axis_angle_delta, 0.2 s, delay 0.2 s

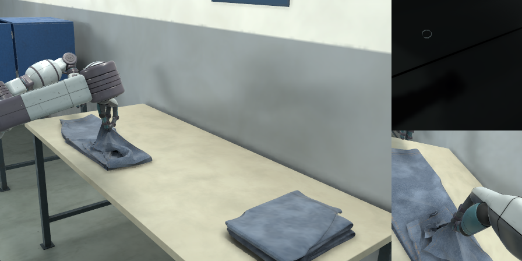R 729 41 123, -4 -2 -100, 89 46 -4, 0, tips 19 51 153, 31 64 156, 6 58 151. L 783 537 105, -1 -11 -99, 0 99 -11, 50, tips 22 -23 154, 30 -93 155, 6 -93 155. Base. Camera -68 -1657 733, 58 75 -32, 80 -60 3

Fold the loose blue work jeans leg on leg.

right position: 1.4 -0.9 3.4; rotation: 0.01 0.00 -1.00 5.2; thumb: 0.7 3.5 -1.6; index: -0.3 -2.6 -1.2; middle: 0.1 -0.5 -0.2
left gripper: 4.9; thumb: 0.0 0.0 0.0
base: 0.0 0.0 0.0
